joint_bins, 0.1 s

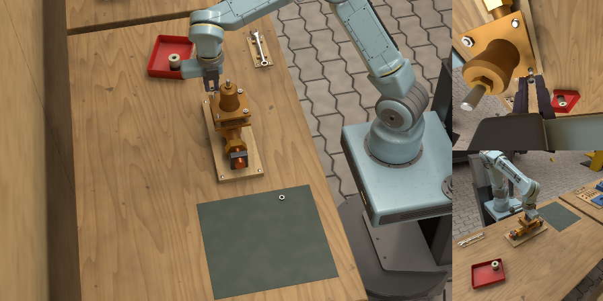R joints 44 29 50 88 -47 89 -104, 552 -92 179, -3 2 -100, 100 -7 -3, 12. Torso joints 427. Base. Camera 693 1209 1480, -8 -64 -77, -98 18 -5

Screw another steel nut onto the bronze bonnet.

128 128 128 129 128 127 129 8 128 128 128 128
